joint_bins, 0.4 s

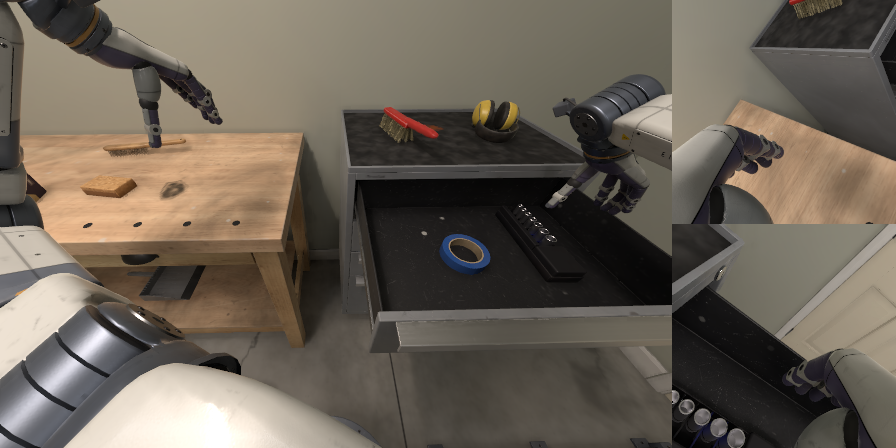R joints 107 21 -104 59 -110 95 -86, 716 -246 160, 0 0 -100, 48 -88 0, 96, tips 15 -8 124, 21 102 125, 4 103 125, -12 103 122, -28 100 104. L joints 9 87 48 112 96 -109 22, 352 457 317, 0 0 -100, -100 0 0, 96, tips 15 12 123, 21 -106 124, 4 -106 125, -13 -107 122, -28 -104 102. Torso joints 546. Base. Head 28 44. Camera 123 39 466, 64 34 -69, 47 -88 0

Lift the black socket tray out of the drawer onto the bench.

112 126 124 125 123 115 138 254 128 128 128 128 128 128 128 128 128 128 128 128 128 128 128 128 128 128 128 128 128 128 255 128 128 128 128 128 128 128 128 128 128 128 128 128 128 128 128 128 128 128 128 128
